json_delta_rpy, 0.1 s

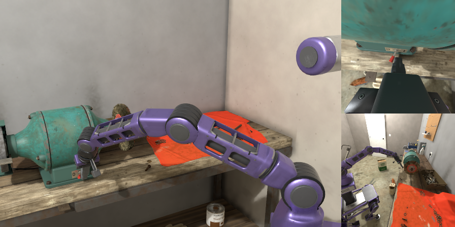R 776 -122 916, 40 -41 -82, -70 -71 1, 0. Camera 110 913 1532, 28 -91 -30, -96 -29 -1

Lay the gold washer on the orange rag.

{"arm": {"position": {"x": -9.4, "y": -0.6, "z": 6.9}, "rotation": {"roll": 0.0, "pitch": 0.3, "yaw": 0.7}, "grip": 0.19}}
